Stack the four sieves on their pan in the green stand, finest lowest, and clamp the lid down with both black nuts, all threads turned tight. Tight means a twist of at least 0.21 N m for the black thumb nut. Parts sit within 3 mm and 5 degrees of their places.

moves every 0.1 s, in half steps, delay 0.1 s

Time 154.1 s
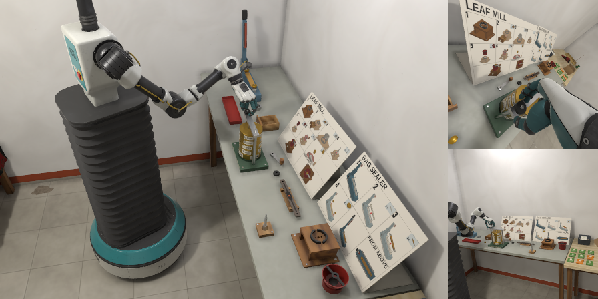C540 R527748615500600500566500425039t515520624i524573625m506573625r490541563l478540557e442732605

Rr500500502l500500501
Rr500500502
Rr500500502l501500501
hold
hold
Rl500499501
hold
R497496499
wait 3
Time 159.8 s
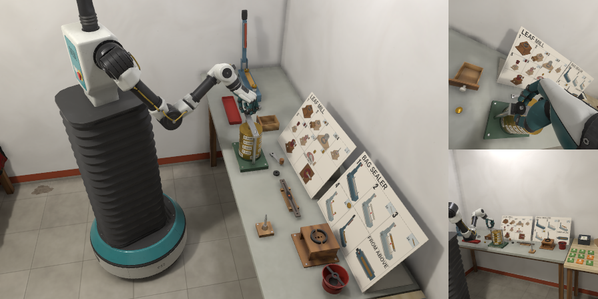C540 R527748615500600499598499481027t515524624i524566625m506565626r490540566l478539560e439739592

R496496502502524499500t502526492i498489496m499487494r500500497l501500497
R496496502500538500500t503530489i498485495m499484493
R496496502500544500500t502522493i499490497m499488495r500500497l501501497
R498496501500546500500t504523493i498489497m499487495r500500497l501501497
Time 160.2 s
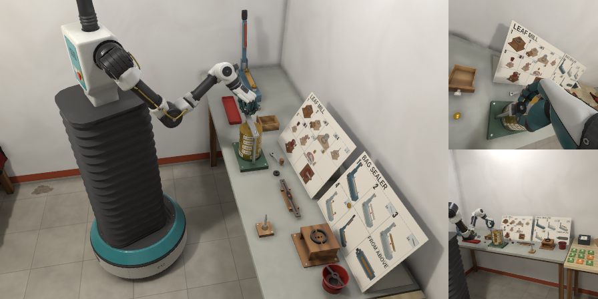C540 R527748615500600500592500461022t512528624i524564625m506564625r490540563l479539557e439737597

R497496499500546500500t507526491i498488497m499485494
R497496499500548500500t509529489i498487496m499483493r500500497l500500498
R495496498498548501500t511531488m500482492r500500497l500500498
R496496500498544501500l500500498
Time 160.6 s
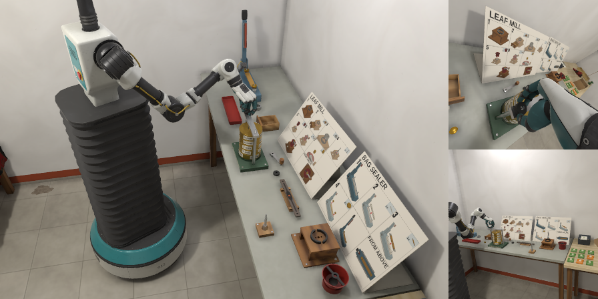C540 R527748615500600500575500434021t510528623i525563625m506564625r491540559l479540554e441734603

R496496500500530500500t512531488i497487495r499501498l500501498
hold
R496496500500504500500t515531487
Rm497481491r500501499l500501499
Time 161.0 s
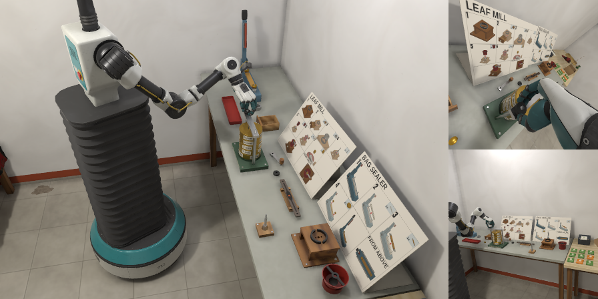C540 R527748615501600500566499425021t509528623i525562625m508564625r490541557l479541552e442732605

hold
Rt508516496i498493498m499490496
Rt499500500i500499500m501500500r500499501l500499501
Rt498497500i500501500m502503500
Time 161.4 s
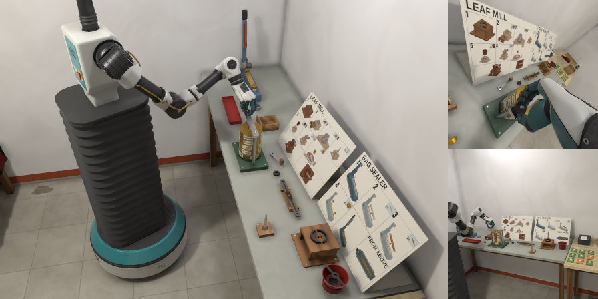C540 R527748615500600499566499425022t510528624i525564625m506564625r490541557l478541551e442732605

Rt499496500i500503500m501505500
Rt502493500i500508500m501509500r500500502l500500502
Rt504493500i499509500r500500504
Rt505496501i499506500m499504500r500499504l501499505
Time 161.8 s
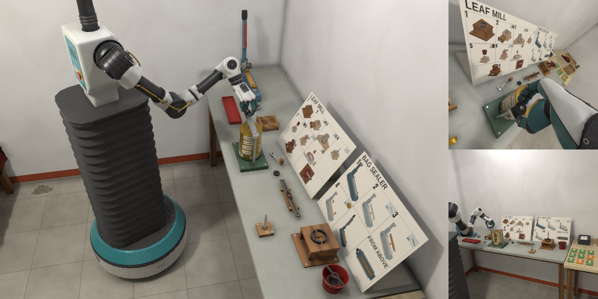C540 R527748615500600500566499425036t511521624i525571625m508573626r490540559l478541553e443732605

Ri498502500r500500506
Rt503501501r500500504l500500503
Rr500501503l500500502
Rt501501500r500500502l500500502
